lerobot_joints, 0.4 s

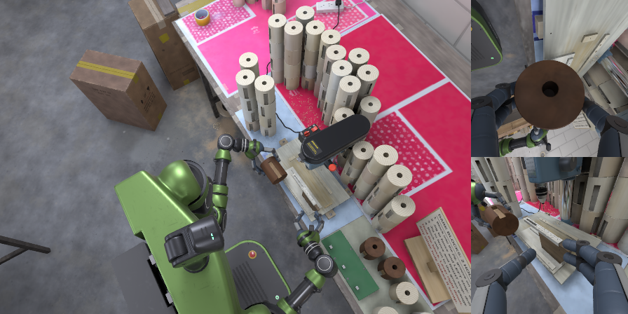R joints -13 -14 112 72 -83 25, 440 53 878, 58 73 -38, 78 -62 0, 40, tips 0 -29 145, 12 28 146, -12 28 146. L joints 52 -5 104 77 -87 141, 428 341 848, 30 -70 -64, 91 1 42, 74, tips 0 45 145, 12 -46 147, -12 -46 146. Torso joints 582. Base. Camera 153 -191 2319, 10 41 -91, 86 -49 -13
{"right_j1.pos": -13.2, "right_j2.pos": -13.5, "right_j3.pos": 111.7, "right_j4.pos": 72.0, "right_j5.pos": -83.4, "right_j6.pos": 25.2, "right_grip.pos": 31, "right_thumb_x.pos": 0.0, "right_thumb_y.pos": -28.9, "right_thumb_z.pos": 145.3, "right_index_x.pos": 11.5, "right_index_y.pos": 27.8, "right_index_z.pos": 146.2, "right_middle_x.pos": -11.5, "right_middle_y.pos": 28.0, "right_middle_z.pos": 146.2, "left_j1.pos": 52.2, "left_j2.pos": -4.9, "left_j3.pos": 103.6, "left_j4.pos": 76.6, "left_j5.pos": -87.5, "left_j6.pos": 140.5, "left_grip.pos": 59, "left_thumb_x.pos": 0.0, "left_thumb_y.pos": 45.2, "left_thumb_z.pos": 145.1, "left_index_x.pos": 11.5, "left_index_y.pos": -46.5, "left_index_z.pos": 146.6, "left_middle_x.pos": -11.5, "left_middle_y.pos": -46.0, "left_middle_z.pos": 146.4, "t1.pos": 582.3, "forward.pos": 0.0, "left.pos": 0.0, "turn_left.pos": 0.0}

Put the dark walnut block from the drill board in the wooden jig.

{"right_j1.pos": -13.2, "right_j2.pos": -13.5, "right_j3.pos": 111.6, "right_j4.pos": 72.0, "right_j5.pos": -83.4, "right_j6.pos": 25.2, "right_grip.pos": 32, "right_thumb_x.pos": 0.0, "right_thumb_y.pos": -29.1, "right_thumb_z.pos": 145.4, "right_index_x.pos": 11.5, "right_index_y.pos": 28.2, "right_index_z.pos": 146.3, "right_middle_x.pos": -11.5, "right_middle_y.pos": 28.4, "right_middle_z.pos": 146.3, "left_j1.pos": 48.3, "left_j2.pos": -0.6, "left_j3.pos": 96.2, "left_j4.pos": 77.1, "left_j5.pos": -83.8, "left_j6.pos": 139.9, "left_grip.pos": 48, "left_thumb_x.pos": 0.0, "left_thumb_y.pos": 13.0, "left_thumb_z.pos": 138.3, "left_index_x.pos": 11.5, "left_index_y.pos": -19.3, "left_index_z.pos": 142.6, "left_middle_x.pos": -11.5, "left_middle_y.pos": -18.9, "left_middle_z.pos": 142.4, "t1.pos": 582.4, "forward.pos": 0.1, "left.pos": 0.0, "turn_left.pos": 0.0}
